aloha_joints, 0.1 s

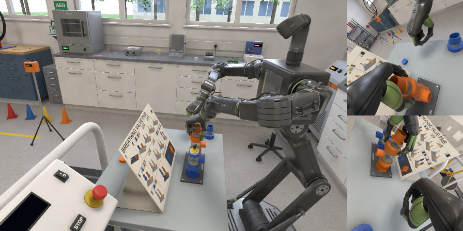R joints 68 57 -84 124 -127 53 -146, 424 -139 109, 1 0 -100, 77 64 0, 0, tips 18 41 102, 20 52 105, 7 44 66, -10 42 58, -22 41 53. L joints 98 39 -111 113 70 -41 32, 451 51 145, -1 2 -100, -61 79 2, 50, tips 16 -13 124, 24 -78 125, 6 -78 125, -10 -40 58, -21 -40 53. Torso joints 462. Base. Camera 648 983 692, -8 -90 -43, -100 8 3
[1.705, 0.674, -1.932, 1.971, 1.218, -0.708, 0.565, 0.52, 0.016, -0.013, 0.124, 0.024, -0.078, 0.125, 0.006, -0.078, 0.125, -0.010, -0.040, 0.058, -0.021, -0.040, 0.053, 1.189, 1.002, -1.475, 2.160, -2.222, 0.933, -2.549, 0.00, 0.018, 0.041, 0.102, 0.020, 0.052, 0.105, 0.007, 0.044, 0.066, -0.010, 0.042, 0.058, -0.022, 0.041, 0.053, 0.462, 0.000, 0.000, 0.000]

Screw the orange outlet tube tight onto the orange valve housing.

[1.695, 0.673, -1.925, 1.861, 1.599, -0.646, -0.017, 0.37, 0.016, -0.035, 0.120, 0.023, -0.067, 0.124, 0.006, -0.069, 0.123, -0.010, -0.041, 0.058, -0.021, -0.040, 0.052, 1.190, 1.001, -1.474, 2.160, -2.222, 0.933, -2.549, 0.00, 0.021, 0.058, 0.090, 0.024, 0.037, 0.094, 0.007, 0.044, 0.063, -0.010, 0.043, 0.055, -0.022, 0.042, 0.051, 0.462, 0.000, 0.000, 0.000]
